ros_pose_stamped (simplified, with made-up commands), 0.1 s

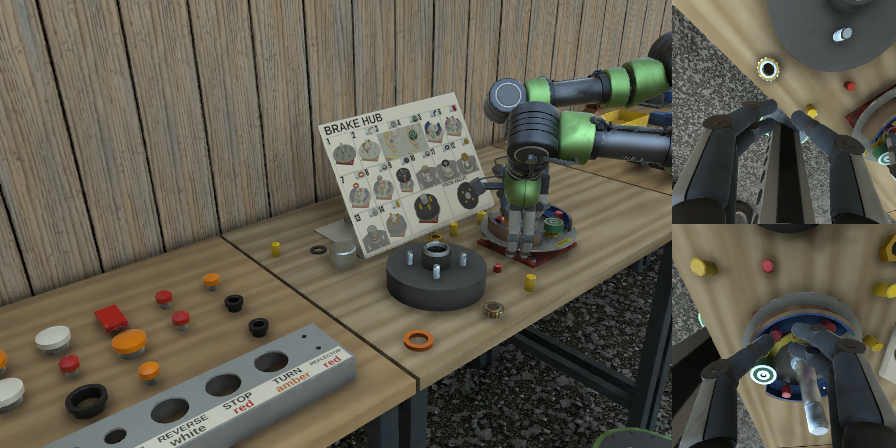R 427 75 94, 1 0 -100, 92 -39 1, 17, tips 0 -20 146, 12 17 147, -12 12 145. L 380 262 123, 0 0 -100, 38 -92 0, 15, tips 0 17 146, 12 -16 146, -12 -16 146. Base. Camera 119 1201 618, 51 -75 -43, -84 -54 -5
right_pose: {position: {x: 0.4273, y: 0.0754, z: 0.0945}, orientation: {x: 0.832, y: 0.554, z: 0.007, w: 0.002}}
right_gripper: {position: 0.0170}
right_thumb: {thumb_x: 0.0000, thumb_y: -0.0197, thumb_z: 0.1464}
right_index: {index_x: 0.0115, index_y: 0.0170, index_z: 0.1470}
right_middle: {middle_x: -0.0115, middle_y: 0.0118, middle_z: 0.1454}
left_pose: {position: {x: 0.3797, y: 0.2621, z: 0.1231}, orientation: {x: -0.981, y: -0.194, z: 0.000, w: 0.001}}
left_gripper: {position: 0.0153}
left_thumb: {thumb_x: 0.0000, thumb_y: 0.0167, thumb_z: 0.1457}
left_index: {index_x: 0.0115, index_y: -0.0156, index_z: 0.1464}
left_middle: {middle_x: -0.0115, middle_y: -0.0157, middle_z: 0.1461}
base: {forward: 0.0000, left: 0.0000, turn_left: 0.000}

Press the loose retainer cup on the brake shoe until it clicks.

right_pose: {position: {x: 0.4308, y: 0.0740, z: 0.0886}, orientation: {x: 0.832, y: 0.554, z: 0.001, w: 0.000}}
right_gripper: {position: 0.0149}
right_thumb: {thumb_x: 0.0000, thumb_y: -0.0165, thumb_z: 0.1459}
right_index: {index_x: 0.0115, index_y: 0.0162, index_z: 0.1470}
right_middle: {middle_x: -0.0115, middle_y: 0.0158, middle_z: 0.1464}
left_pose: {position: {x: 0.3802, y: 0.2620, z: 0.1229}, orientation: {x: -0.981, y: -0.194, z: 0.001, w: 0.001}}
left_gripper: {position: 0.0155}
left_index: {index_x: 0.0115, index_y: -0.0153, index_z: 0.1465}
left_middle: {middle_x: -0.0115, middle_y: -0.0150, middle_z: 0.1460}
base: {forward: 0.0001, left: -0.0002, turn_left: 0.000}
